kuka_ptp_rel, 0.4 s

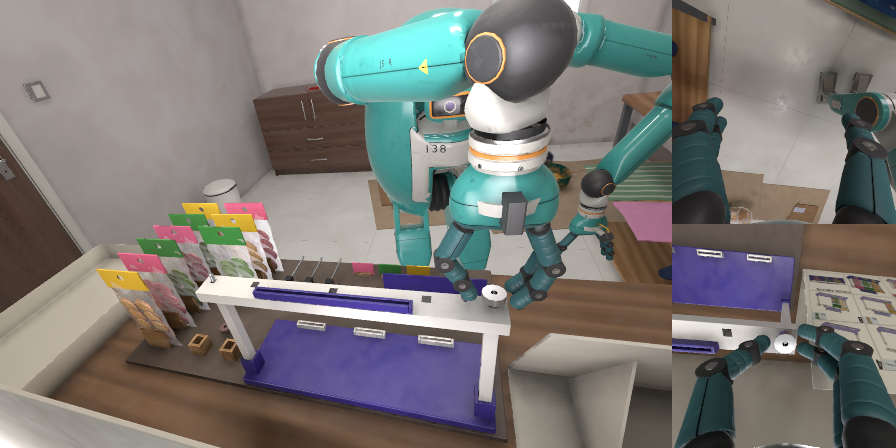R joints 106 25 -73 33 93 -96 -51, 631 -98 1020, 0 -1 -100, 15 99 -1, 30, tips 0 -24 145, 12 23 146, -12 23 147. L joints 26 76 -91 116 -162 42 -6, 117 364 589, 0 0 -100, -1 -100 0, 126, tips 0 75 145, 12 -74 147, -12 -74 147. Torso joints 472. Base. Camera 909 -218 1298, -85 -10 -52, -1 98 -18

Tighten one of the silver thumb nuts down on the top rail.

R: PTP_REL {A1 0.16, A2 -2.12, A3 -0.45, A4 -4.40, A5 0.19, A6 -0.05, A7 -48.83}
R: GRIP(30.2)
L: PTP_REL {A1 -0.06, A2 -0.27, A3 -0.18, A4 -0.34, A5 0.22, A6 -0.08, A7 -0.14}
SET_torso({t1 1.3})
